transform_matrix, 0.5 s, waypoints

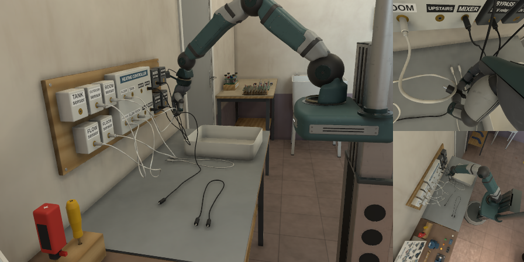R 630 -103 249, -16 44 -88, 58 -68 -45, 2, tips 18 34 106, 18 57 108, 6 45 63. Base. Camera 173 1135 566, 28 -92 -28, -96 -28 -5
matrix: 0.796 0.582 -0.165 0.630 0.587 -0.677 0.444 -0.103 0.147 -0.450 -0.881 0.249; gripper: 0.002; thumb: 0.018 0.034 0.106; index: 0.018 0.057 0.108; middle: 0.006 0.045 0.063
base: 0.000 0.000 0.000

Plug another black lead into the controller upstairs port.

matrix: 0.767 0.606 -0.208 0.625 0.629 -0.650 0.427 -0.102 0.124 -0.459 -0.880 0.249; gripper: 0.000; thumb: 0.018 0.041 0.103; index: 0.020 0.050 0.104
